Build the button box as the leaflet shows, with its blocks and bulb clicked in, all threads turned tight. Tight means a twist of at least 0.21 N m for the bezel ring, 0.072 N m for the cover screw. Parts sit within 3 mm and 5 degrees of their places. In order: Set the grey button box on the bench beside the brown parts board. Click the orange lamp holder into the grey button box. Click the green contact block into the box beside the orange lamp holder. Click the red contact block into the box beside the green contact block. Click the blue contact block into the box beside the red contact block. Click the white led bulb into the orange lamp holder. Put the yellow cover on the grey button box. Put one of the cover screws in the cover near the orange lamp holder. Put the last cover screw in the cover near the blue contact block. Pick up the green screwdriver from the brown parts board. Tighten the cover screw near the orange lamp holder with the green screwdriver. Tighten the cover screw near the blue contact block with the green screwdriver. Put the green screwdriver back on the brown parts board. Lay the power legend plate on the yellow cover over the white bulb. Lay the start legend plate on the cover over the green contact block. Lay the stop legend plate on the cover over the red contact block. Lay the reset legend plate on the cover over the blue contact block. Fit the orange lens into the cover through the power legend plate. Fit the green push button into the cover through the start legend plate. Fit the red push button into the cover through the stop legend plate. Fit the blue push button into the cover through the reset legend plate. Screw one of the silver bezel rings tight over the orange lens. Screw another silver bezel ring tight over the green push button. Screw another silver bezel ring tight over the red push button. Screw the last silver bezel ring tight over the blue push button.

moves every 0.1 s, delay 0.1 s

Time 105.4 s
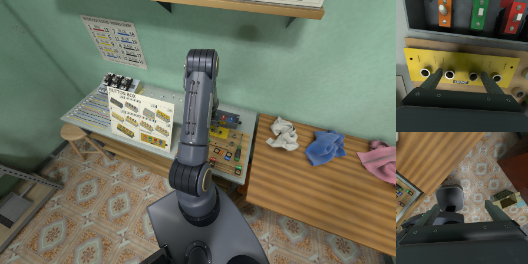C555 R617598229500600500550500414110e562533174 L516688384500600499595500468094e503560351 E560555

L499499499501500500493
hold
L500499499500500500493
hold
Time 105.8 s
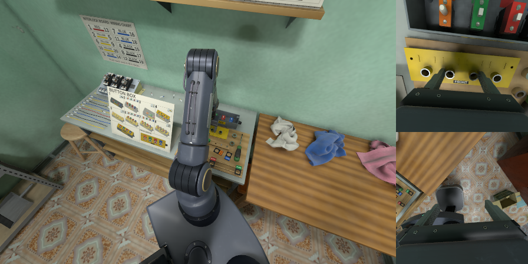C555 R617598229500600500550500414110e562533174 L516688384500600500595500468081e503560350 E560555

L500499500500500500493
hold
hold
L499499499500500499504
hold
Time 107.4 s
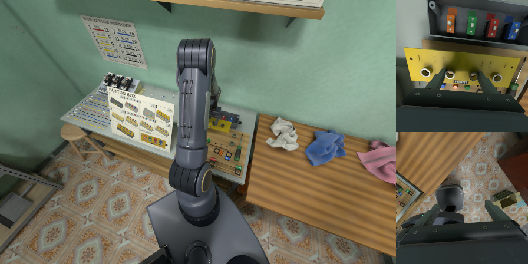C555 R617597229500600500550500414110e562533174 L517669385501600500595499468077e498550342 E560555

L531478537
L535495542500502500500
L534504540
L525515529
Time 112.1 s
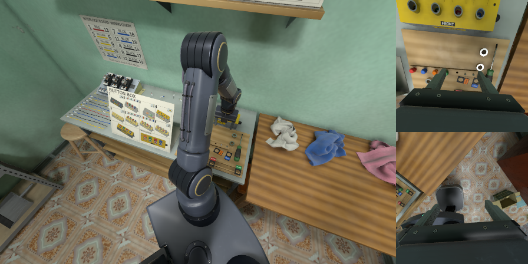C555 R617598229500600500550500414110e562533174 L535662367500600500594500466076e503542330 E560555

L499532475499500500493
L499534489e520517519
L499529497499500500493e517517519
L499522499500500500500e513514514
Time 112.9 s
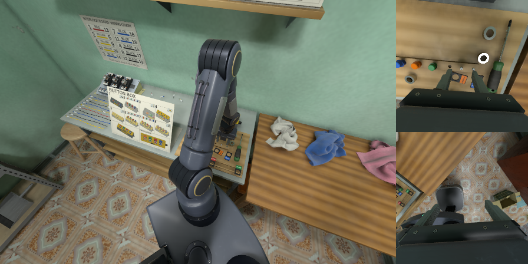C555 R617598229500600500550500414110e561533174 L535680355500600500594500466048e513548336 E560555

L500499500500500500493
hold
L499500500500500500493
hold
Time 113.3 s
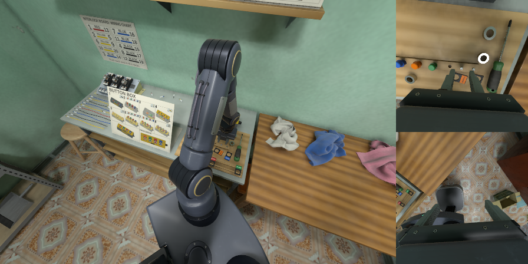C555 R617598229500600500550500414110e561533174 L535679355500600500594500466034e513548336 E560555

L499499499500500500496
hold
hold
hold
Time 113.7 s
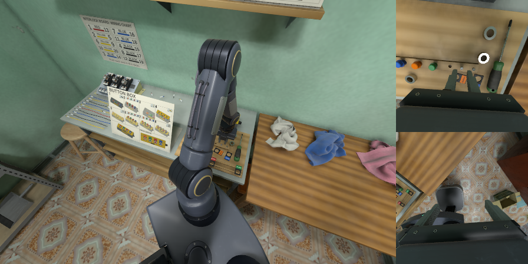C555 R617598229500600500550500414110e562533174 L535679355500600500594500466023e513548336 E560555

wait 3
L499509500
L499518500
L499522500
L500518500
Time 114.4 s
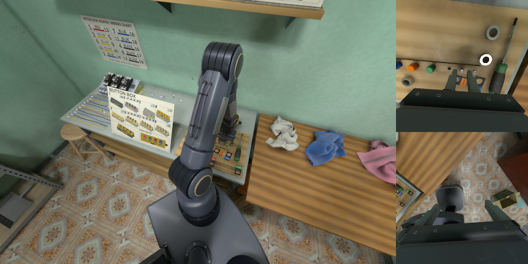C555 R617598229500600500550500414110e562533174 L535684355500600500594500466023e515551339 E560555

L499511499
hold
hold
L500499500500500499495
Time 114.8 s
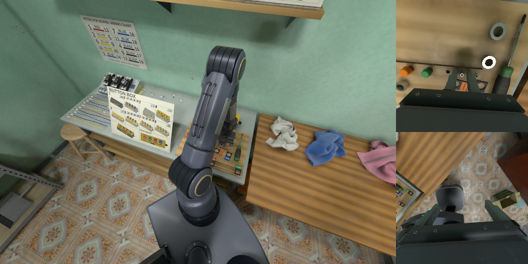C555 R617598229500600500550500414110e561533174 L535688355500600500594500466023e518554341 E560555

hold
hold
L499499499500500500495
hold
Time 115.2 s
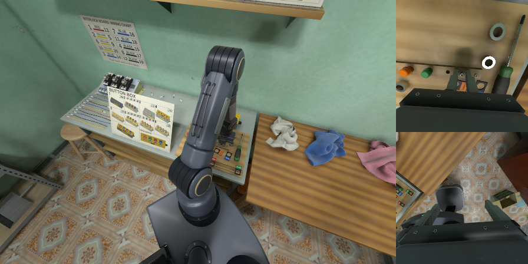C555 R617598229500600500550500414110e561533174 L535688355500600500594499466014e518554342 E560555

L499499499500500500496
hold
L500499500500500500497
hold
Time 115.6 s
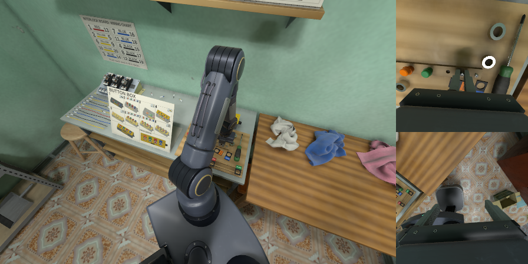C555 R617598229500600500550500414110e561533174 L535688355500600500594500466010e518554341 E560555

hold
L499500499
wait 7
L499492500
L499482500
L500467499
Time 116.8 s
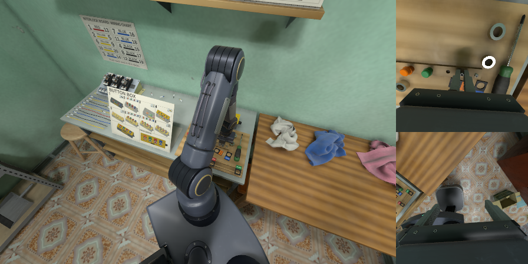C555 R617598229500600500550500414110e561533174 L535688355500600500594500466008e517554341 E560555

L499456500
L496450508
L492451519
L486465536
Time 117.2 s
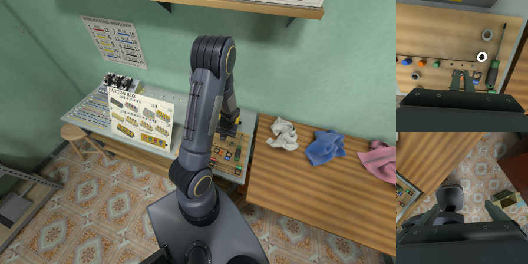C555 R617598229500600500550500414110e561533174 L534671357500600500594499466008e506543332 E560555

L482483549
L479494558
L478498559
L477499558
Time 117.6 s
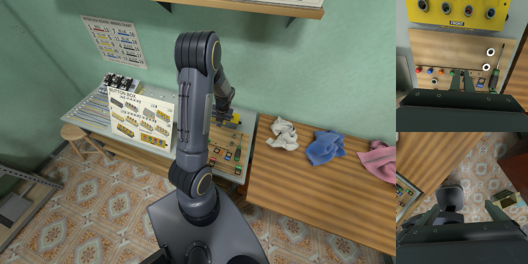C555 R617598229500600500550500414110e562533174 L529661372500600500594499466008e499543333 E560555

L477500559
L478500558
L479500557
L479502556
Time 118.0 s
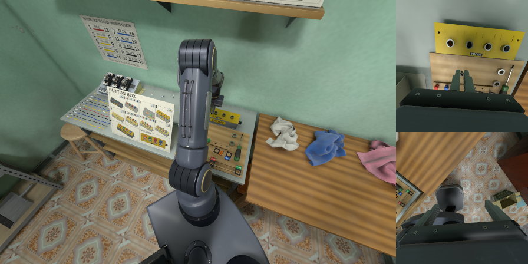C555 R617597229500600500550500414110e562533174 L519661399500600499594499466008e499552343 E560555

L481505551
L485515539
L489523527
L495524513
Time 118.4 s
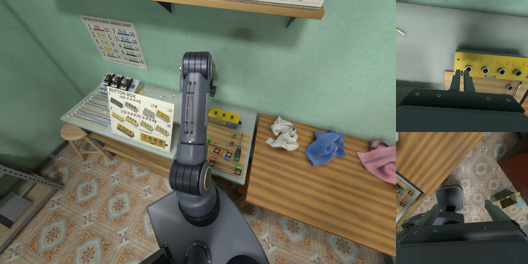C555 R617597229500600500550500414110e562533174 L512663419500600499594499466008e499565355 E560555

L498518504
L500509499
hold
hold
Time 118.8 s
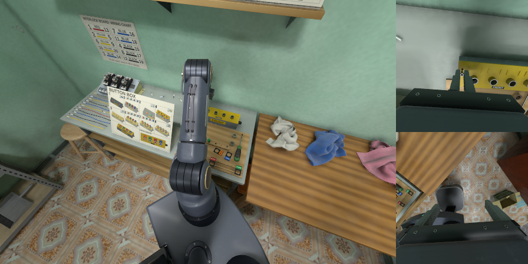C555 R617597229500600500550500414110e562533174 L510673424500600499594499466008e499572358 E560555

hold
hold
hold
L500498498
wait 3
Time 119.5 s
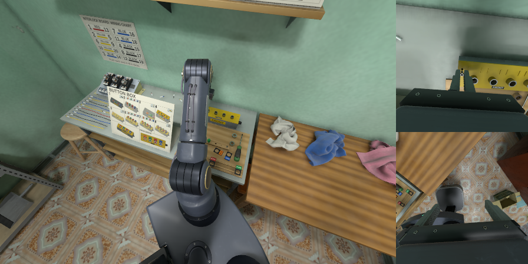C555 R617597229500600500550500414110e562533174 L510673423500600500594500466008e499571358 E560555

L500499499
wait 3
L500500499
L500502499
L500504498
L499504498
L499504499
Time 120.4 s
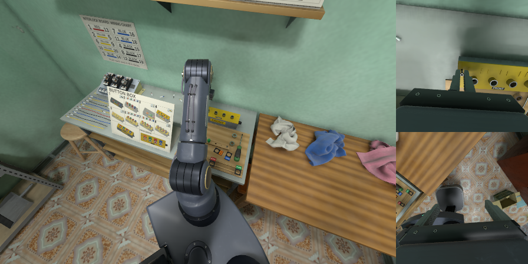C555 R617597229500600500550500414110e562533174 L510674423500600500594500466008e499572359 E560555

L500505499
L500505499
L500504499
L499504499
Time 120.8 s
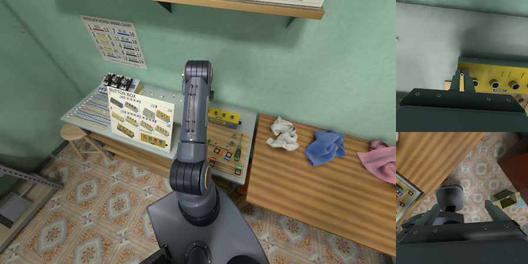C555 R617597229500600500550500414110e562533174 L510676423500600500594499466008e500573359 E560555

L500503499
L500502499
L500500499
hold
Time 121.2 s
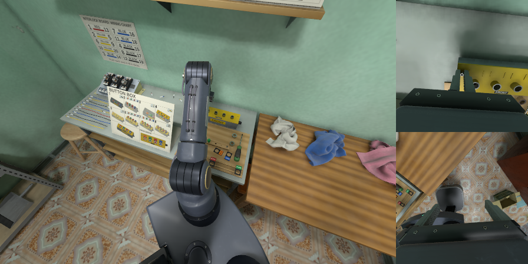C555 R617597229500600500550500414110e562533174 L510678423500600500594500466008e500574360 E560555

hold
L499498499500500500508
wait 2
L500499499
hold
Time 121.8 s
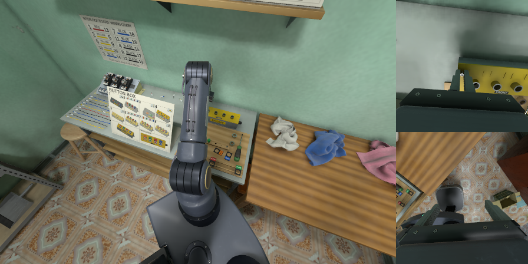C555 R617597229500600500550500414110e562533174 L510678423500600500594499466014e500574360 E560555

hold
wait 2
L500490499
L500479497
L503465491
